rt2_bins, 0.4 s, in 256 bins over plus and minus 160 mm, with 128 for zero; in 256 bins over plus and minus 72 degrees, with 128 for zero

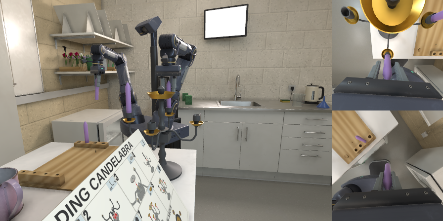R 303 -197 1243, 12 0 -99, 0 -100 0, 20. L 243 393 1232, 0 0 -100, 50 -87 0, 40. Base. Camera 904 1024 1330, -70 -69 -20, -70 72 -1

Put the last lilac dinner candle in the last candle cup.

0 128 128 128 128 128 128 255 119 121 136 128 128 128 162 128 128 128
